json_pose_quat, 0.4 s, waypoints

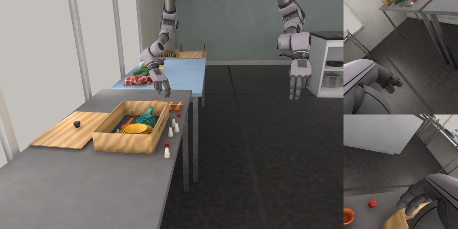R 202 -236 122, 0 1 -100, 61 79 0, 64, tips 15 7 124, 24 86 126, 5 86 125, -11 40 66, -27 38 59. L 331 400 210, 0 -1 -100, -100 0 0, 96, tips 15 10 123, 26 -104 125, 5 -104 125, -11 -40 66, -27 -38 59. Base. Camera 1503 261 573, -87 -30 -38, -31 95 -4
{"right": {"position": [0.202, -0.236, 0.122], "rotation": [0.004, -0.324, -0.946, -0.003], "gripper": 0.064, "thumb": [0.015, 0.007, 0.124], "index": [0.024, 0.086, 0.126], "middle": [0.005, 0.086, 0.125], "ring": [-0.011, 0.040, 0.066], "little": [-0.027, 0.038, 0.059]}, "left": {"position": [0.331, 0.400, 0.210], "rotation": [0.003, 0.708, -0.706, 0.000], "gripper": 0.096, "thumb": [0.015, 0.010, 0.123], "index": [0.026, -0.104, 0.125], "middle": [0.005, -0.104, 0.125], "ring": [-0.011, -0.040, 0.066], "little": [-0.027, -0.038, 0.059]}, "base": [0.000, 0.000, 0.000]}

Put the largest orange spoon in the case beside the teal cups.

{"right": {"position": [0.160, -0.231, 0.071], "rotation": [-0.002, -0.364, -0.931, -0.002]}, "left": {"thumb": [0.015, 0.011, 0.123], "index": [0.025, -0.104, 0.125], "middle": [0.005, -0.103, 0.125]}}
